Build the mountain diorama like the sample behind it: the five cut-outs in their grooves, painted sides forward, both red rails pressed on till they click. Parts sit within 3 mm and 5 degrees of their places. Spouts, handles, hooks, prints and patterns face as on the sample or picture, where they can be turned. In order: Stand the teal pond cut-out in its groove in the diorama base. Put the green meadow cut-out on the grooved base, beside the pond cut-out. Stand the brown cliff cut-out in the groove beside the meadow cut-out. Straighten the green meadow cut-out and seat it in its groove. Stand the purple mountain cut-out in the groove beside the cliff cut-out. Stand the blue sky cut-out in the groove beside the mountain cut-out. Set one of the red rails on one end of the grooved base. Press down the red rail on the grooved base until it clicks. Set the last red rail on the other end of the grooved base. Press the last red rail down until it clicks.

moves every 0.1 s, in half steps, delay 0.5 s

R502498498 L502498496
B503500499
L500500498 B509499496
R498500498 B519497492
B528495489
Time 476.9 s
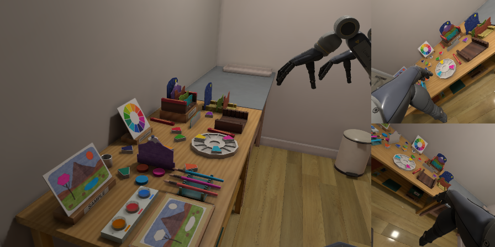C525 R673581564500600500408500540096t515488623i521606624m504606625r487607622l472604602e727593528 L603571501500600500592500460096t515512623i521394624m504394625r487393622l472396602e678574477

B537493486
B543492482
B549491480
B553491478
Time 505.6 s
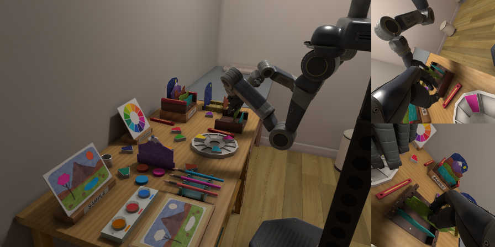C525 R572629595505599512404502529000t516540624i524554625m507552625r490543556l478542551e661611606 L556620554478593530433507426013t515467625i524440625m506439626r490460566l479461559e597621493

R506510505490500503500
R504512504492500503500
Re510502499
R502502500
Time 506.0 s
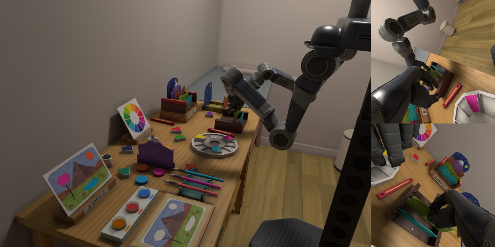C525 R571632594504599511404501529000t516540624i524554625m507552625r490543556l478542551e662612605 L556620554478593530433507426013t515467625i524440625m506439626r490460566l479461559e597621493

R502500500500500502500
hold
R500498498
R500498498
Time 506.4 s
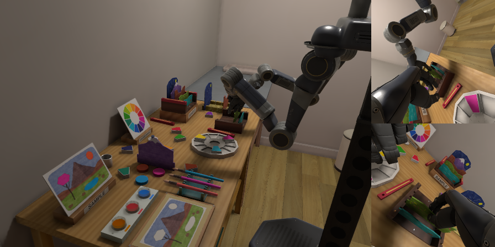C525 R572634595503600505404501529000t516540624i524554625m507552625r490543556l478542551e666613603 L557619554478593530433507426013t515467625i524440625m506439626r490460566l479461559e597621493

R502502498
R502520498
R502536500500500498500t500508497i499497499m499495497
R502532500t500503499i500499499m500498499
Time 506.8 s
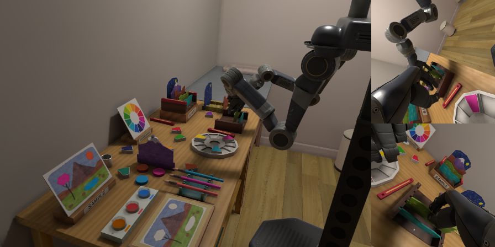C525 R572634595502600505404500529000t516540624i524554625m507552625r490543556l478542551e666613603 L557620554478593530433507426013t515467625i524440625m506439626r490460566l479461559e598621493

R502524500t500499500i500501500m500501501
R502516500t500498500i500503500m500503501 L500500500
Rt500497500i500504501m500504501
Rt500496500i500505501m500505500
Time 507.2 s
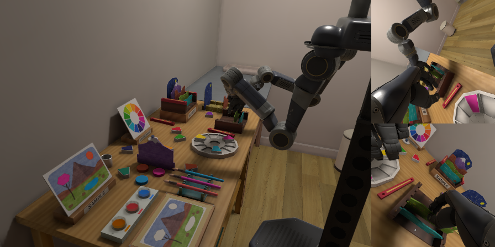C525 R572637595502600505404500529000t516539624i524554625m507551624r490543556l478542551e667614601 L557619554478593530433507426013t515467625i524440625m506439626r490460566l479461559e598621493

Rm500506500r500498504l501498502
Rt499497500l500499503
Ri500501500m499503500r500498507l501498506
R500492500i500501500r500500504l500499503
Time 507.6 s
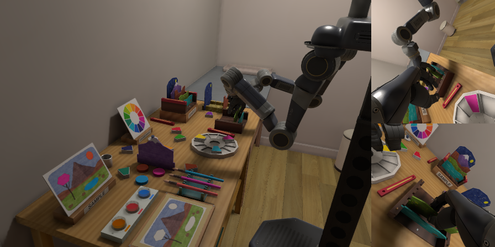C525 R572641595503600505404501529003t516537624i524556625m507554625r490543556l478542551e668615600 L556620554478593530433507426013t515467625i524440625m506439626r490460566l479461559e597621493

R500480500r500500503l501498504
R501462508t500494500i500506500m500506500r500500502l501499503e487486525
R500442522500502502500r500500502e482478538
R497436546r500500502l500500502
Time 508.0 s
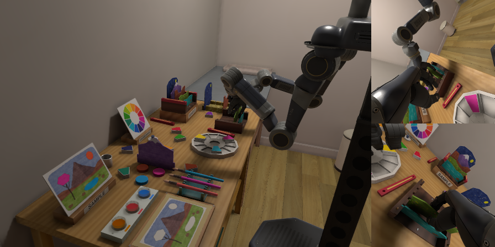C525 R572640595503600505404501529012t515533625i524560626m507560625r490541560l478541554e668615600 L556619554478593530433507426013t515467625i524440625m506439626r490460566l479461559e597621493

R495448572498502504500r500500502
R493464590498502504500
R492476598499504506500r500499501
R492480600499504506500
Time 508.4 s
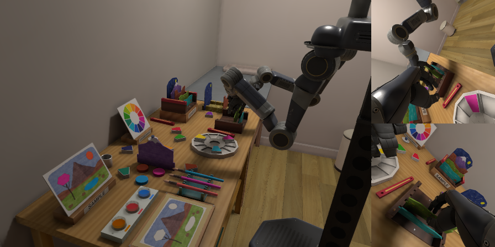C525 R572633598502600505405501530020t515529625i524564625m506564625r490541564l479539558e666612605 L556620554478593530433507426013t515467625i524440625m506439626r490460566l479461559e598621493

R492480602499504506500
R490480599499502506500e500468536
R492482600499502506500
R492484596500504504500
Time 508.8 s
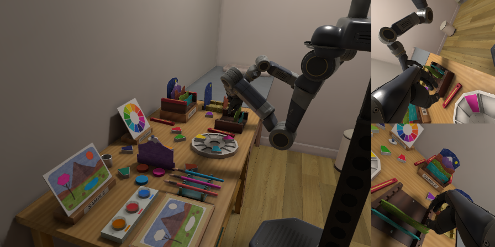C525 R570624616499600504405498531024t515527624i524566626m506566625r490541566l479539559e665607612 L556619554478593530433507426013t515467625i524440625m506439626r490460566l479461559e597621493

R493492588500504504500
R493502568500502504500
R496516536
R499520510
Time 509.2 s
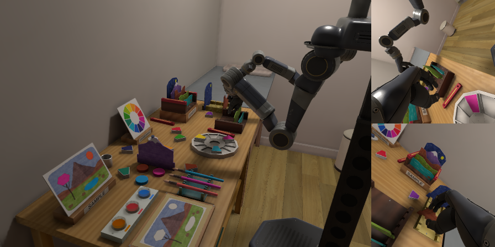C525 R567620638496600503406495533024t515527624i524566626m506566625r490540566l479539559e666601619 L556619554478593530433507426013t515467625i524440625m506439626r490460566l479461559e598621493

R502512498
R502504496
hold
hold
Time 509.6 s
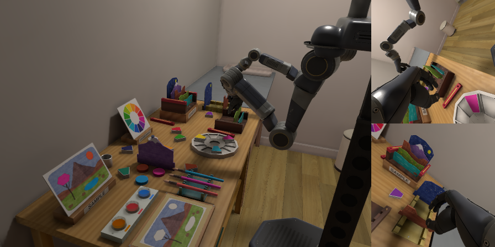C525 R566621653494600502407493535024t515527624i524566626m506566625r490540566l479539559e664598622 L556619554478593530433507426013t515467625i524440625m506439626r490460566l479461559e598621493

hold
R500510500
R502524500500502502500
R502540500
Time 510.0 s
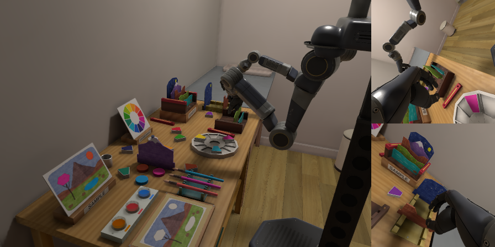C525 R566623653494600502407493535024t515527624i524566626m506566625r490540566l479539559e664599622 L557619554478593530433507426013t515467625i524440625m506439626r490460566l479461559e598621493

R502548500t500505500i500495500m500497500
R500546498m500496500e505510490
R500542496m500496500
R502534498t500504499i500498499m500498500
R502524498t500501500m500499500
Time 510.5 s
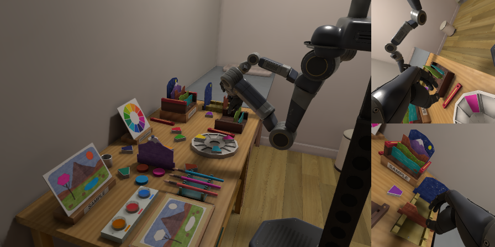C525 R566628653493600502407493536024t515527624i524566626m506566625r490540566l479539559e665601620 L557619554478593530433507426013t515467625i524440625m506439626r490460566l479461559e598621493

R500510498
R500502498i500501500
Ri500501501
Rt500504500i500498501m500497500
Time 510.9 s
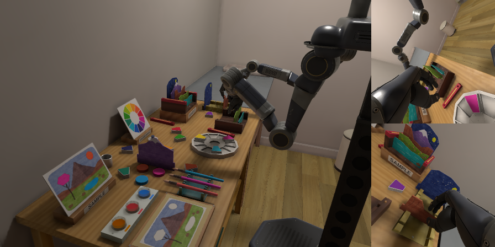C525 R566638653493600502407493536015t515532624i524561625m506562625r490540566l479539559e666603617 L557619554478593530433507426013t515467625i524440625m506439626r490460566l479461559e598621493

Rt500505500i500496500m500496500
Rt500505500i500494500m500496500
Rt500505500i500494500m500496500
Rt500505500i500495500m500496500
Rt500505500i500494500m500496500
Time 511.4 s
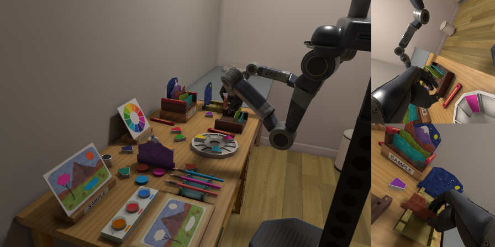C525 R566639653493600502407493536014t515533624i524561626m506561625r490540566l479539559e666604617 L557619554478593530433507426013t515467625i524440625m506439626r490460566l479461559e598621493

Rt500500499i500499499m500495500
Rt500503499i499497499m500499500
Rt500508497i499496498m500499499r500500499
Rt501514496i499495498m500498498r500500497l501501498
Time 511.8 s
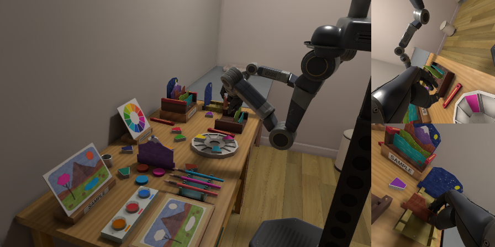C525 R566639653493600502407492536002t515539625i524555626m506556625r490540566l479539559e666604617 L557619554478593530433507426013t515467625i524440625m506439626r490460566l479461559e598621493

Rt501515495i498493497m499496497
R502496498t501513496r500500497l501500497
R502484498m499495498r500500497l500500497
R500468496
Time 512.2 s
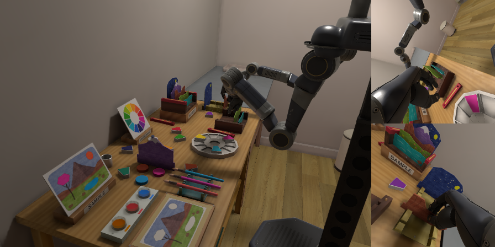C525 R566639653493600502407492536000t515539625i524554626m506554625r490540566l479539559e666604617 L557619554478593530433507426013t515467625i524440625m506439626r490460566l479461559e598621493

R501444486502500500500r500500497l500500498
R501426470r500500497l500501498
R501426448502500498500
R502438424502500498500t502512496i499493498m500495497r500501497l500501498e495494506
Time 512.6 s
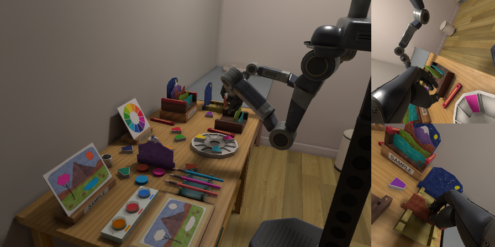C525 R566638653493600502407492536000t515541624i524554626m506555625r490540562l479539556e666603617 L557619554478593530433507426013t515467625i524440625m506439626r490460566l479461559e598621493

R502462406502500498500
R502480398504500496500
R503490392r499501499l500501498
R503494392502498498500
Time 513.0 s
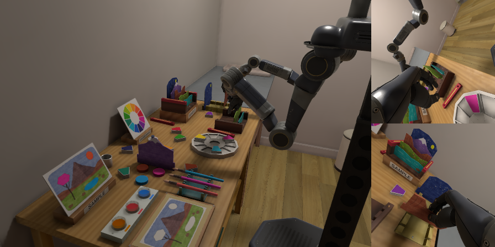C525 R566625647493600503407492536000t515541624i524554625m506555625r490540559l479540554e665602619 L557619554478593530433507426013t515467625i524440625m506439626r490460566l479461559e598621493

R501496394504498498500
R503496396504500498500r500502499e473506485
R502500402502500498500
R503508416502500498500
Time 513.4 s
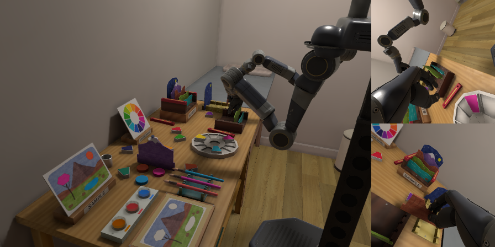C525 R566619626494600506407493536000t515541625i524553626m506555625r490541557l478541552e664604616 L557619554478593530433507426013t515467625i524440625m506439626r490460566l479461559e598621493

R502518446502500498500
R500524476
R501518494
R502508500
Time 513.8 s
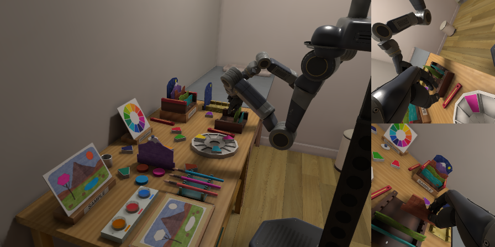C525 R567618604495599509407492535000t515540625i524553626m506555625r490543556l478542551e659607611 L556619554478593530433507426013t515467625i524440625m506439626r490460566l479461559e597621493

hold
hold
hold
R502502500498502500500
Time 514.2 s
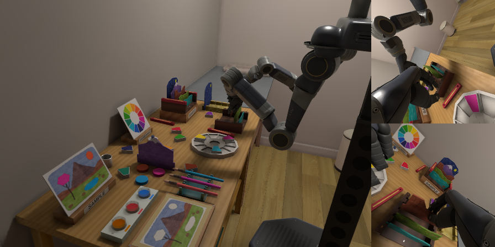C525 R566623597496599510407493535000t515541625i524553626m506555625r490543556l478542551e659609608 L556619554478593530433507426013t515467625i524440625m506439626r490460566l479461559e597621493

R502504500498506500500
R502506500498508500500
R502506500498508500500
R502510500498506502500
R502514498
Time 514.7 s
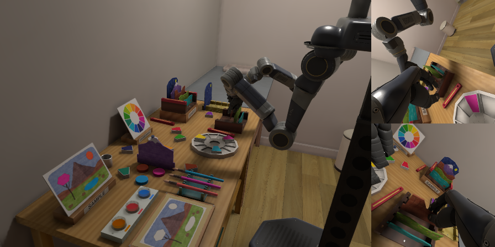C525 R567623597496599509407493536000t515541625i524553626m506555625r490543556l478542551e659609608 L556619554478593530433507426013t515467625i524440625m506439626r490460566l479461559e597621493

R502516498500500500500
R502516498
R500512496
R500506496
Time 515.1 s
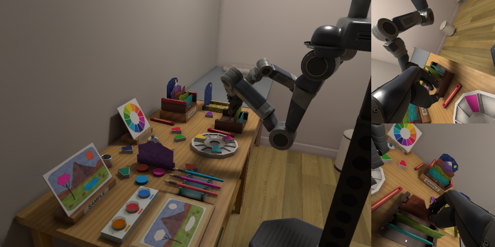C525 R567625597496600508409494541000t515541625i524553626m506555625r490543556l478542551e659610606 L556619554478593530433507426013t515467625i524440625m506439626r490460566l479461559e597621493

R502506500496500502500
R504508504492500503500
R503510506489500505500
R504512504491500505500e517504496
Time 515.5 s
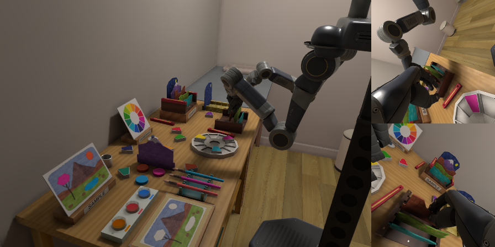C525 R567629597496600508409494541000t515541625i524553626m506555625r490543556l478542551e661612605 L556619554478593530433507426013t515467625i524440625m506439626r490460566l479461559e597621493

R504508502
hold
hold
hold
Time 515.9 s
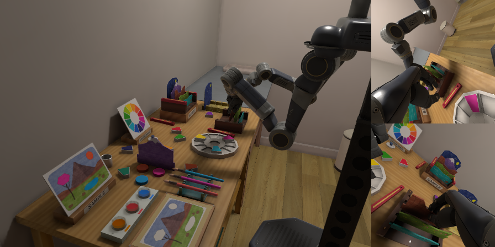C525 R567631598494600502409494541000t515541625i524553626m506555625r490543556l478542551e663613603 L556619554478593530433507426013t515467625i524440625m506439626r490460566l479461559e597621493

R500520498
R500538500498502498500t502509497i498494498m500496499
R500532500t501503499i499498499m500499499
R500516500500500500500t500499500i500501500m500501500
Rt500498500i500502500m500502500
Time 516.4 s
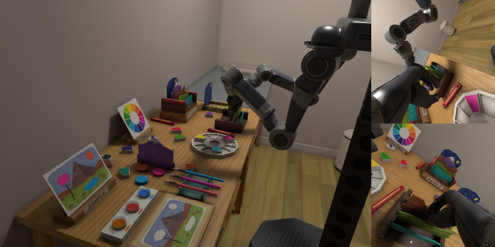C525 R567632598493600501409494541000t515540625i524553626m506555625r490543556l478542551e665613603 L556619554478593530433507426013t515467625i524440625m506439626r490460566l479461559e597621493

Rt500497500i500504500m500503500
Rt500496500i500505500m500504500
Rt500494500i500506500m500505500r500498504l500499504
Rm500502500r500499504l500499503
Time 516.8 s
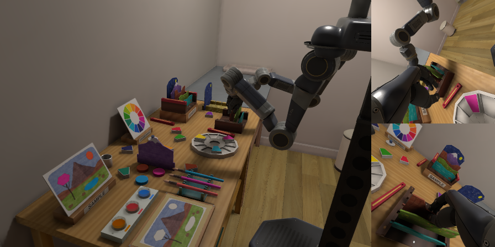C525 R567638598494600500409495542000t515540625i524554626m506555625r490543556l478542551e667615600 L556619554478593530433507426013t515467625i524440625m506439626r490460566l479461559e597621493

Rm500501500r500498507l501498506
Rr500500504l500499503
Ri500500499r500500504
R502494500r500500502l500500502
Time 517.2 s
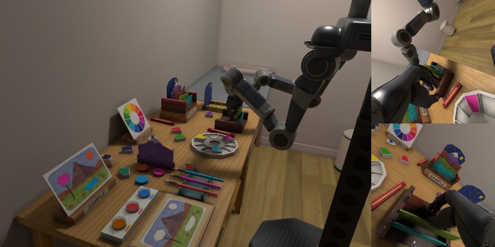C525 R567638598494600500409495542007t515536625i524558626m506559625r490543556l478542551e667615600 L556619554478593530433507426013t515467625i524440625m506439626r490460566l479461559e597621493

R502484500r500500502
R502472498t500498500i500502500m500503500r500500502
R505462494504500500500r500500502l501500502
R509462491508500501500r500499501
